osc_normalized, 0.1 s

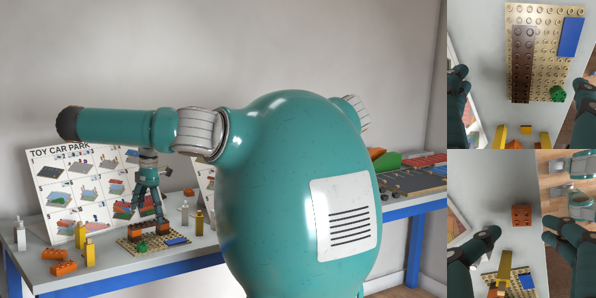R 341 -65 63, 0 7 -100, -99 13 1, 51, tips 0 -34 145, 12 34 146, -12 34 146. L 438 179 88, 1 0 -100, -100 -5 -1, 126, tips 0 76 146, 12 -74 146, -12 -74 146. Base. Camera -1074 863 714, 82 -51 -25, -53 -85 3

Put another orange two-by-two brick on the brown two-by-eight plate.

[-0.001, -0.004, -0.074, -0.001, -0.004, -0.006, 0.32, 0.000, 0.019, 0.000, 0.000, -0.018, 0.000, 0.000, -0.018, 0.000, 0.000, 0.000, 0.000, 0.000, 0.000, 0.000, -1.00, 0.000, 0.000, 0.000, 0.000, 0.000, 0.000, 0.000, 0.000, 0.000, 0.000, 0.000, 0.000]
